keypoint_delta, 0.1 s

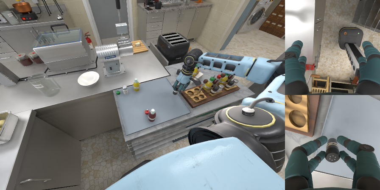R 237 501 439, 0 100 0, -76 0 -65, 18, tips 18 -17 131, 19 17 131, -19 22 132, -19 -22 132. L -464 257 9, 0 100 0, 87 0 50, 112, tips 19 66 131, 19 -66 131, -19 -66 131, -19 66 131. Base. Head -30 52. Camera 613, 0 79 61, 100 0 0

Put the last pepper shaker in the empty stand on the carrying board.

R536482468511500491490500509t500500500i500501500m500492498r500510498 L500500499501500501501500501 B500500500 E500500
